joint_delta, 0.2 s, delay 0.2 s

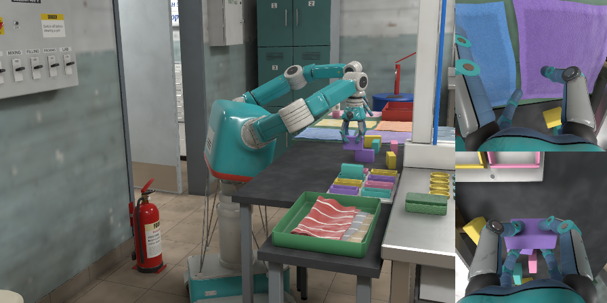R joints 123 107 -86 109 -65 106 107, 383 -449 106, 0 1 -100, -23 97 1, 32, tips 0 -22 122, 23 0 122, 0 24 123, -24 0 122. L joints 132 25 -99 48 -63 89 58, 612 42 110, 20 4 -98, 96 20 21, 43, tips 0 28 123, 97 0 108, 0 -29 123, -96 0 108. Torso joints 188. Base. Camera -312 -2133 509, 13 96 -24, 99 -14 -3

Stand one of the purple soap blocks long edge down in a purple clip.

R477599517463459547364485t500531479i460500469m500458466r541500468 L500500500500500500500501t500500500i500500500m500500500r500500500 B500500500
